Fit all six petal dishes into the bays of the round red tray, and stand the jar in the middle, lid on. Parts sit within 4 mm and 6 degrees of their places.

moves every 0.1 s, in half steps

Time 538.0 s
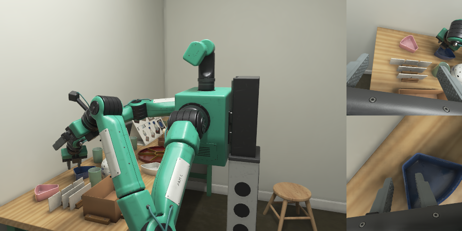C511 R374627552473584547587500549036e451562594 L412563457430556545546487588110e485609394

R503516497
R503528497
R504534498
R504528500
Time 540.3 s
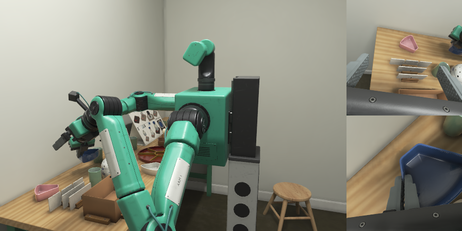C511 R381612558465584542578500563003e452553609 L412563457430556545546487588110e485609394

R562450553499464498500
R565464556499462498500
R565474556500462500500
R564482554502462499500
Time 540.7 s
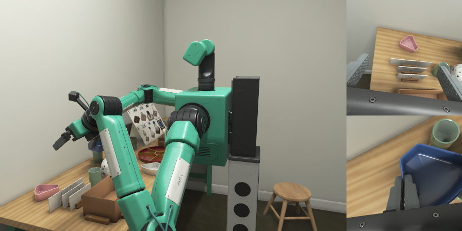C511 R394605570455584530557501582003e459545633 L412563457430556545546487588110e485609394

R564486554501462497500
R564490554501464497500
R565494556500462500500
R566498553500462500500e572492590
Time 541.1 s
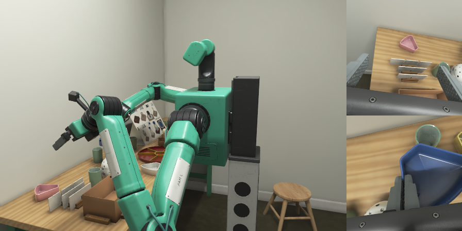C511 R407604581448584517532501595003e472543654 L412563457430556545546487588110e485609394

R566500553499462498500
R566500553501464497500
R566502553502464499500
R566504553500462500500
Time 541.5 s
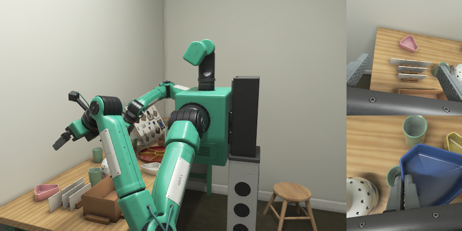C511 R419604591446584505508500600003e489543671 L412563457430556545546487588110e485609394

R566506553500462500500e604508569
R568508552500462500500e610508562
R568508552500462500500e615506553
R568508552499464498500
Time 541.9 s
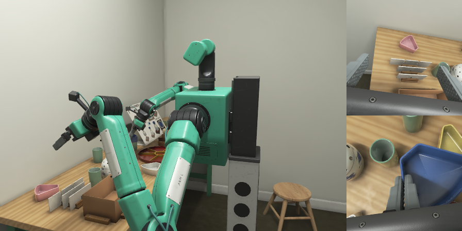C511 R433606603446584489480500598003e513545685 L412563457430556545546487588110e485609394

R568508552499464498500
R568508552500462500500
R569510554503462501500
R568510552502462499500
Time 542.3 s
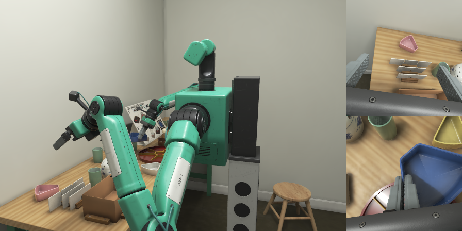C511 R447608614452584475454500589003e540549692 L412563457430556545546487588110e485609394

R568512552500462500500
R569512554500462500500
R571512553502462499500
R570514551502460499500
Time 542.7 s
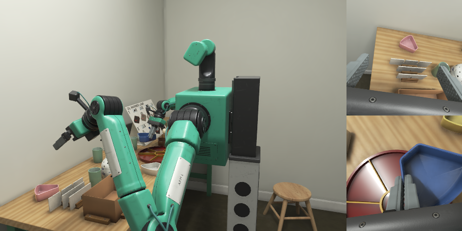C511 R463612627462584461429501570003e563553692 L412563457430556545546487588110e485609394

R571516553502460499500
R569518554500462500500
R569520554500462500500
R564524548500464500500
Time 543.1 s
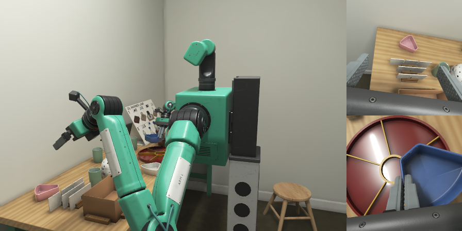C511 R477616639474584451412501548003e579556689 L412563457430556545546487588110e485609394

R556528540503470501500
R537528527503480501500
R518524511
R506514504
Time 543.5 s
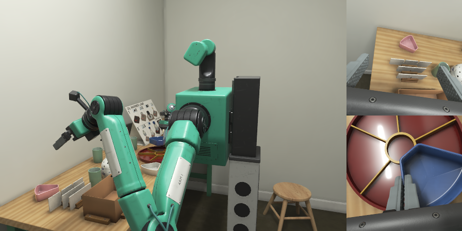C511 R484621644480584449407500537003e585557687 L412563457430556545546487588110e485609394

hold
hold
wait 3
R498498496
hold
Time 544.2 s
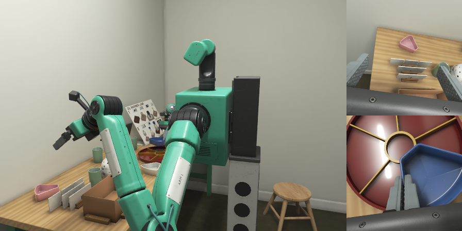C511 R483622644480584450407500537003e584557687 L412563457430556545546487588110e485609394

hold
hold
R500510500498498501500
R497526499497496503500
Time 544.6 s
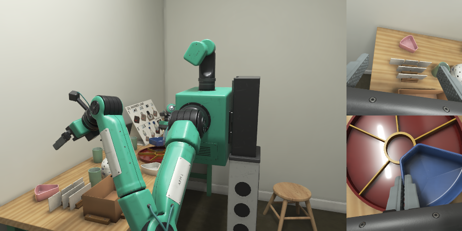C511 R483623644480584449407500537003e584557687 L412563457430556545546487588110e485609394

R497536499
R500536500
R502530499
R504522498
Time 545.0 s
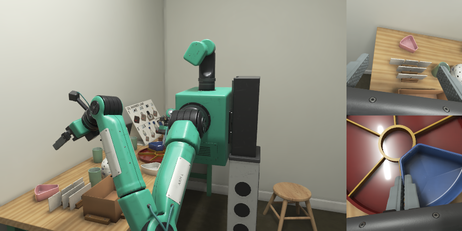C511 R482631644480583448407500535003e581557688 L412563457430556545546487588110e485609394

R502510499
hold
hold
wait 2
L500500500
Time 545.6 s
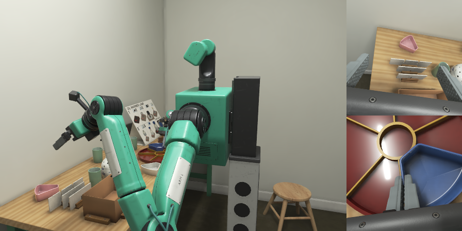C511 R483632644480583448407500535003e580557689 L412563457430556545546487588110e485609394

L498500505502500499500
L493502510504500498500e490500507
L490502516505502496500e482504508
L488504521506502495500e478502510
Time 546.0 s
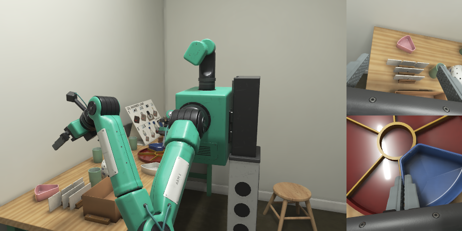C511 R483632644480583448407499535003e580557689 L410563460431556546546485587110e483609395

L485504525506502495500e476502509
L482504528506502495500e471502513
L481506535508502494500e467500515
L479508540509502491500e464498517
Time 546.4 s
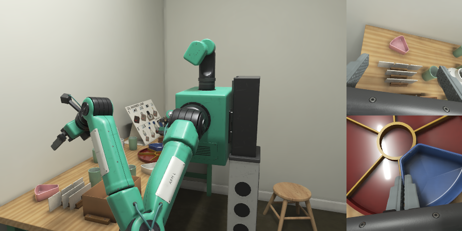C511 R483632644480583448407500535003e580557689 L406565467435557551547477585110e477609397

L477508546508504490500e459496517
L475506551507504490500e456492518
L477508555507504490500e455492521
L476508557507502490500e453490522
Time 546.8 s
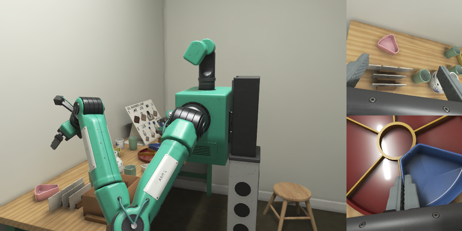C511 R482632644480583448407500535003e580557689 L400567479441559555547469583110e468608401

L476510562504502489500e447488524
L477510565504502489500e447482524
L478512567502502490500e449478523
R502498499 L479512569499502489500e447474524
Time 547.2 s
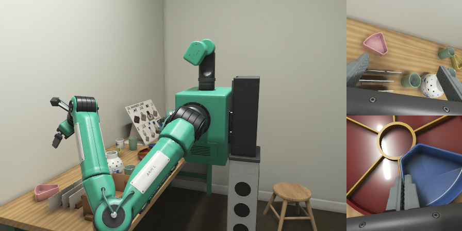C511 R482632644480583448407500535003e581557689 L394570493447563557545464582110e457604406

L481514568498500490500e446470527
L483516567498500490500e450466525
L482516566496498491500e451464523
L482518561494496492500e452456524
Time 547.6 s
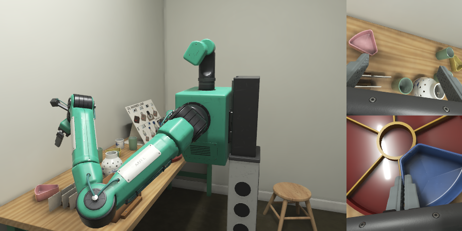C511 R483633644480583448407500536003e581557689 L389574507451569554541463584110e445596411

L483520554490496493500e454452524
L482522548490494493500e458450519
L482524543489492496500e461450520
L481524535488490497500e465448519
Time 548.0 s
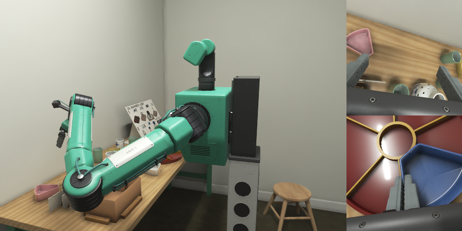C511 R483633644480583448406499535003e581557689 L385579518452575546535469588110e436586415

L479524527487490500500e468446517
L476524520487488500500e472446515
L476524511487488501500e477446513
L475522503487486501500e480442509
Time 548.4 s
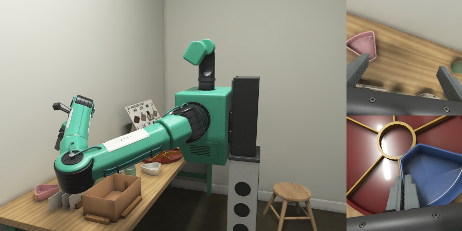C511 R483633644480583448407500535003e581557689 L379585522448579533527478594110e430574419

L473522495488486503500e484448509
L471518489486486504500e486450509
L470516483487486506500e489450509
L470514478489486505500e493452503
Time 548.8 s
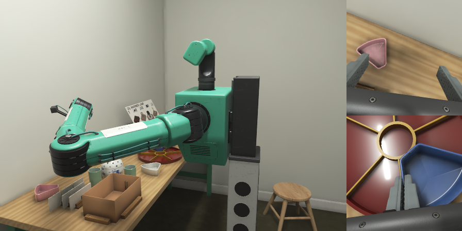C511 R483633644480583448407500535003e581557688 L372589519443580520516488598110e427563420

L473510475489486505500e495454503
L474508472490486507500e495460504
L475506474492488506500e499466503
L479506472494488505500e499470503
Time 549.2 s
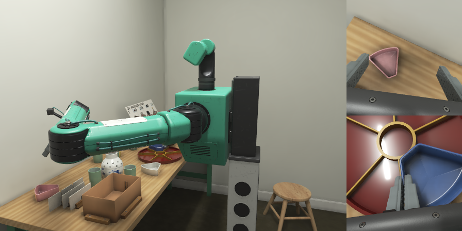C511 R483633644480583448407500535003e581557688 L367591514438578509507495600110e427554420

L480502472494490505500e500470504
L482500475494492505500e499478503
Re496500502 L486500480495492504500e499484503
L491498484497494503500e499484503
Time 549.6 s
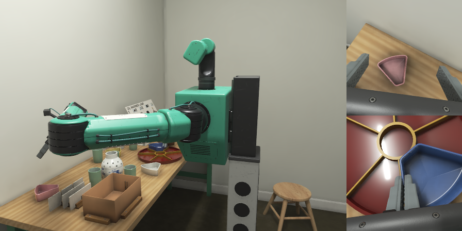C511 R483633644480583448406500535003e580556689 L363592509435576501501499600110e427548420

Re500508500 L494500487496496502500e496492502
L497496493e499492503
hold
hold
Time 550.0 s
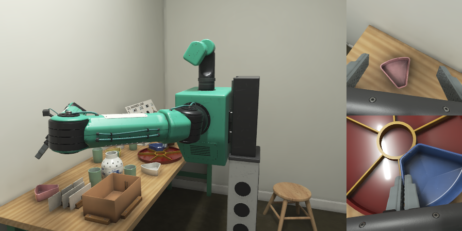C511 R483633644480583448407499536003e581557688 L362591508435576500500500600110e427547420

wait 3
L503498497
hold
L503498497
hold
hold
R502498499500500500519
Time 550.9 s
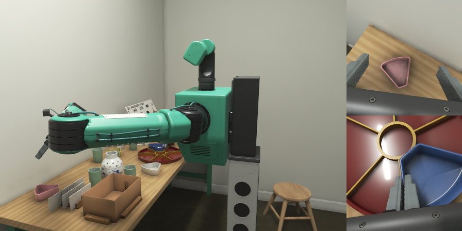C511 R483633644480583448407500535003e581557688 L362591508435576500500500600110e427547420

hold
hold
hold
L501498497500500500460
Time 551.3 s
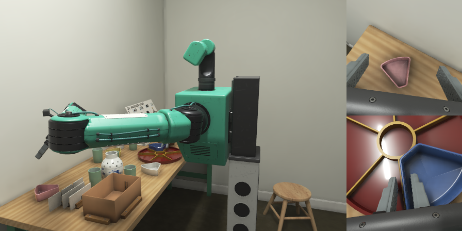C511 R483633644480583448406500535022e581557688 L362591508435576500500500600110e427547420

R501488497 L500506500500500500460
R501472497 L499520503500500500460
R497454508500508500500 L495546509500500500460
R496444524498518501514 L489572514
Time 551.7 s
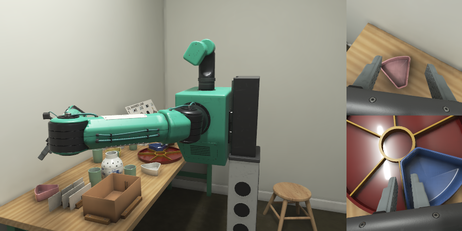C511 R482629644480583448407500536022e583557688 L362595509435576499500500600070e426549421

R492450539498528501500 L487590519
R489464547498536501500 L487596519e481534531
R486476551498540501500 L489594518
R487482552498538501500 L490582516
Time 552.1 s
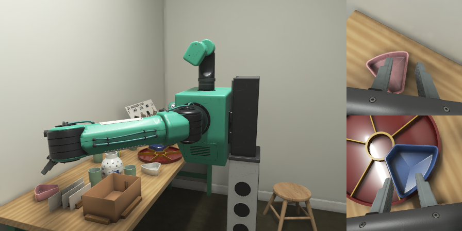C511 R480619654466582454419500559036e590558685 L358617514435576499500501600036e423557427

R488484552499538503500 L492562512
R489484553499540503500e521508488 L495540509502502499500
R489486553499540503500e516510491 L499518503
R488486554499540503500e515506493
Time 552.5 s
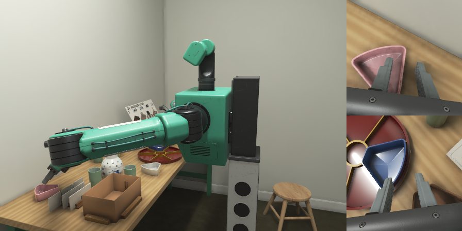C511 R477616665455581463437500577036e595559683 L357626516436577500500500600036e421562430

R489488553501538502500e511502495
R489488553501538502500
R488486554499540503500
R490490555499540503500
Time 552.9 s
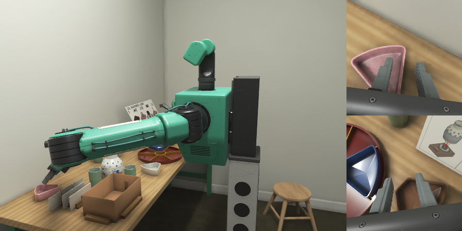C511 R474614678444580479465500594036e597559681 L357627516436576500500500600036e421562430

R490490555501540502500
R492490554501538502500
R492488554501538502500
R492490554501538502500
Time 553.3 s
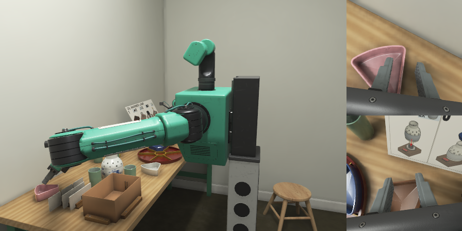C511 R472613689440580493490501599036e597559681 L357627516436576500500500600036e421562430

R490488555502540504500
R492490554502540504500
R494490553501540502500
R495490555501538502500
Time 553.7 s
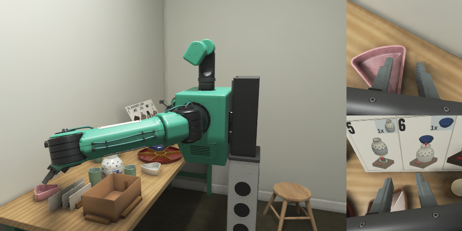C511 R469611702439578513523501597036e595558683 L357627516436576500500500600036e421562430

R495488555503538501500
R495488555503540501500
R495488555502540504500
R496490554502540504500
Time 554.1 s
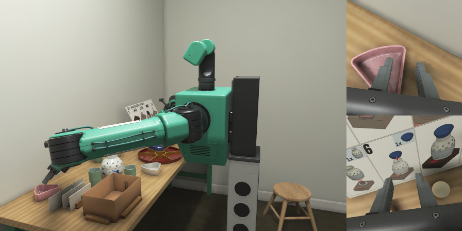C511 R468609715445577531550501587036e590557685 L357627516436576500500500600036e421562430

R497490550503538501500
R497490546503534501500
R497490537503526501500
R499492522501518502500
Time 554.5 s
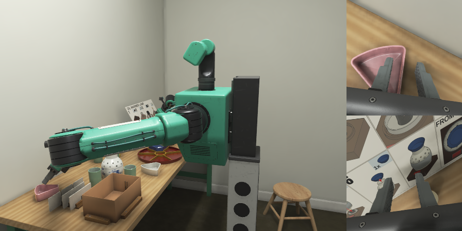C511 R467608724453577543568501573036e585556687 L357627516436576500500500600036e421562430

R502494510500510500500
hold
hold
R499498498
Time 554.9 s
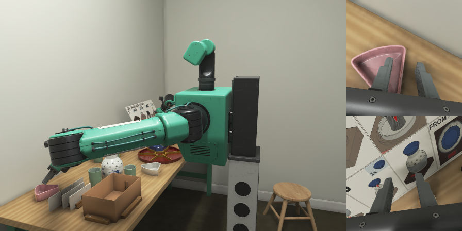C511 R467607727455577546572501569036e584556688 L357627516436576500500500600036e421562430

hold
R501498497 L501502497
L499508498
L499518498499500503500
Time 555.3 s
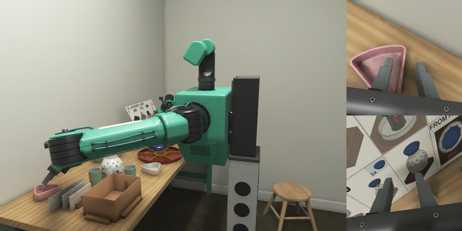C511 R467607727455577546572501569036e583556688 L356628516435576500500500600036e421562430

L501528497
L501534497
L501528497
L502518499
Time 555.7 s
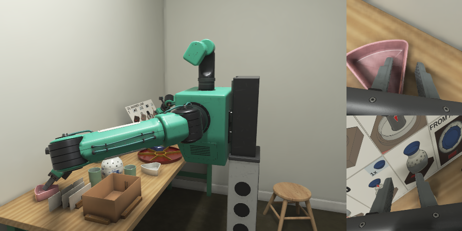C511 R466607727455577546572501569036e583556688 L356634516435576500500501600036e421566431

hold
L501500497
L501498497500500500464
hold
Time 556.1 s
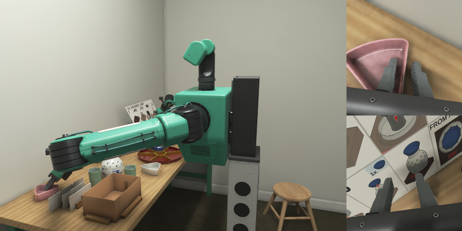C511 R467607727455577546572501569036e583556688 L356635516435576500500501600014e421566432

hold
hold
hold
hold
L501482497
